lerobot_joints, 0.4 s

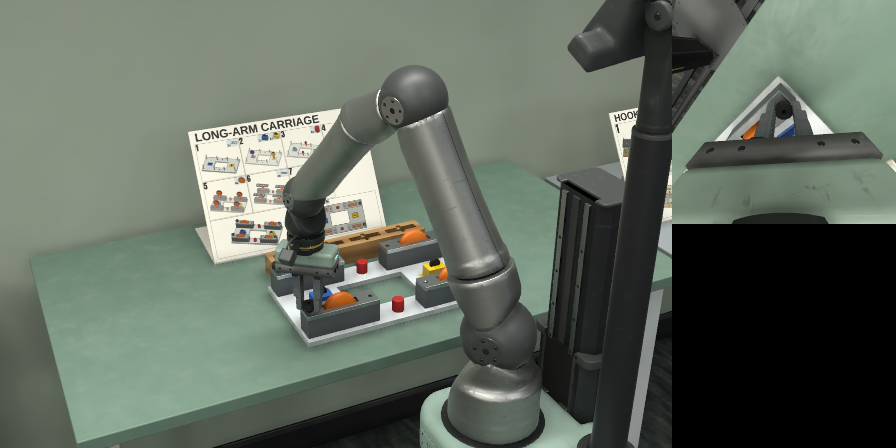R joints 52 18 -17 121 8 42 55, 203 -385 80, 0 0 -100, 78 -63 0, 23. Torso joints 466. Base. Camera 704 950 959, -35 -82 -45, -92 40 -3
{"j1.pos": 52.3, "j2.pos": 18.1, "j3.pos": -16.9, "j4.pos": 120.9, "j5.pos": 7.7, "j6.pos": 42.0, "j7.pos": 54.7, "grip.pos": 21, "t1.pos": 465.6, "forward.pos": 0.0, "left.pos": 0.0, "turn_left.pos": 0.0}

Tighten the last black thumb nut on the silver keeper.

{"j1.pos": 43.0, "j2.pos": 19.3, "j3.pos": -27.7, "j4.pos": 120.9, "j5.pos": 13.1, "j6.pos": 42.6, "j7.pos": 97.5, "grip.pos": 0, "t1.pos": 465.7, "forward.pos": 0.1, "left.pos": 0.0, "turn_left.pos": 0.0}
